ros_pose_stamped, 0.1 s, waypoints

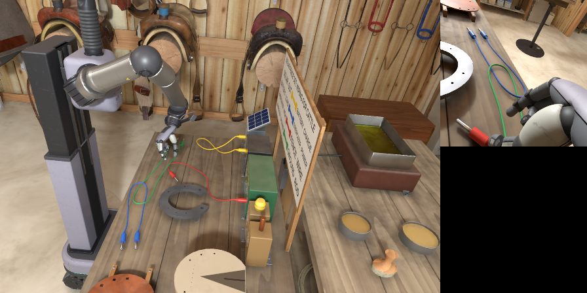R 363 -172 81, 30 -32 -90, -74 -68 -1, 16, tips 12 19 104, 13 60 105, 5 36 63, -8 34 56. Base. Camera 563 -1122 759, -1 84 -54, 100 6 7
pose: {position: {x: 0.3629, y: -0.1723, z: 0.0811}, orientation: {x: 0.891, y: -0.393, z: 0.209, w: 0.089}}
gripper: {position: 0.0162}
thumb: {thumb_x: 0.0125, thumb_y: 0.0191, thumb_z: 0.1044}
index: {index_x: 0.0127, index_y: 0.0597, index_z: 0.1052}
middle: {middle_x: 0.0052, middle_y: 0.0361, middle_z: 0.0626}
ring: {ring_x: -0.0080, ring_y: 0.0337, ring_z: 0.0556}
base: {forward: 0.0000, left: 0.0000, turn_left: 0.000}

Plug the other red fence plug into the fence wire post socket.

pose: {position: {x: 0.3572, y: -0.1694, z: 0.0614}, orientation: {x: 0.885, y: -0.409, z: 0.200, w: 0.093}}
gripper: {position: 0.0165}
thumb: {thumb_x: 0.0124, thumb_y: 0.0191, thumb_z: 0.1045}
middle: {middle_x: 0.0051, middle_y: 0.0363, middle_z: 0.0629}
ring: {ring_x: -0.0089, ring_y: 0.0336, ring_z: 0.0562}
base: {forward: 0.0000, left: -0.0003, turn_left: 0.000}
